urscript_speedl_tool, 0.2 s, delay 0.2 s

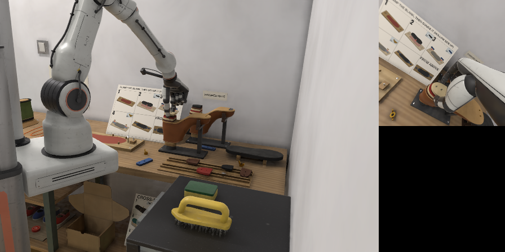R -74 377 1471, -1 100 1, 32 -1 95, 24, tips 21 36 176, 22 99 178, 9 64 89, -14 60 80, -31 59 72. Base. Camera 577, 1 29 96, 100 -5 0

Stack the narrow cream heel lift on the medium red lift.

speedl(in_tool([0.000, 0.000, 0.000, 0.00, 0.00, 0.00]), a=5)
rq_move(211)
set_thumb([-0.003, -0.041, 0.006])
set_index([-0.001, 0.040, 0.005])
set_middle([0.000, 0.000, 0.000])
set_ring([0.001, -0.007, 0.003])
set_little([0.000, 0.000, 0.000])
set_base([0.000, 0.000, 0.00])
